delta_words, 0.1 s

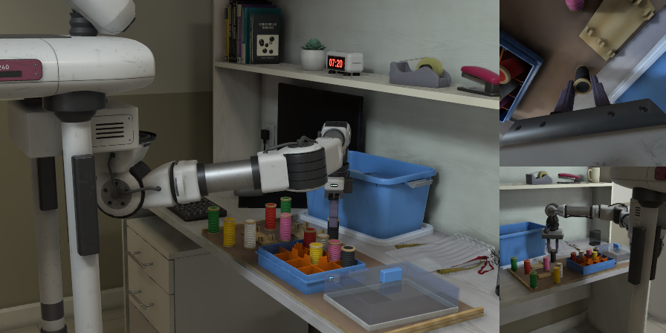R 221 504 1653, 1 100 0, 15 0 99, 31. Base. Camera 579, 0 22 98, 100 -1 0

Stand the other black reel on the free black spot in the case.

R right 0 close 4
